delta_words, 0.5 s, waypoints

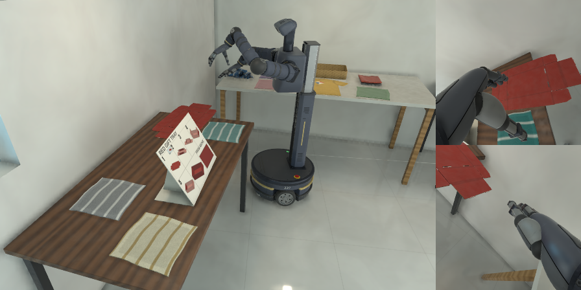R 103 769 2369, -5 100 0, -100 -5 1, 30, tips 56 104 74, 27 143 97, 4 153 102, -18 145 97, -40 123 85. L 3 538 2001, 0 100 0, 100 0 -1, 96, tips 15 12 123, 21 -106 124, 4 -106 125, -13 -107 122, -28 -104 102. Base. Camera 1703, -1 50 87, 100 1 0

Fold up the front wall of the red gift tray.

R away 1 close 1t501500500i500500500m500500500r500499501l500500501 L away 1 B530502587
